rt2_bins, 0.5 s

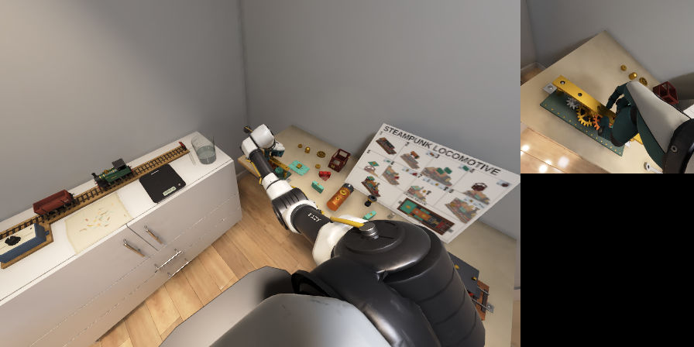R 561 -459 64, 2 7 -100, 25 -97 -6, 9, tips 18 30 108, 19 62 108, 7 45 63, -10 43 56, -22 42 51. Base. Head -34 48. Camera 59 -50 676, 55 -38 -75, -57 -82 0

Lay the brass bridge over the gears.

0 127 128 122 129 125 128 255 128 128 128 128 128 128 128 128 128 128 128 128 128 128 128 128 128 128 128 128
